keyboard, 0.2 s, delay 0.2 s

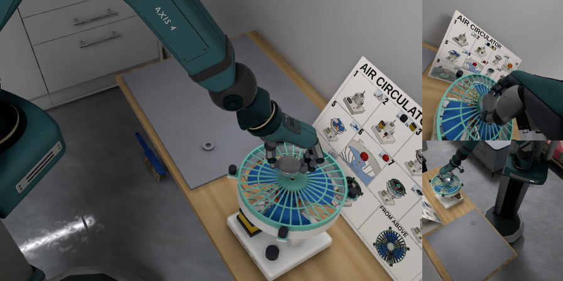R 144 688 552, 0 100 1, 100 0 -2, 39, tips 15 19 124, 21 72 126, 4 73 126. Base. Camera 926, -1 75 66, 100 1 0

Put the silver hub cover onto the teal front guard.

> d1 x15
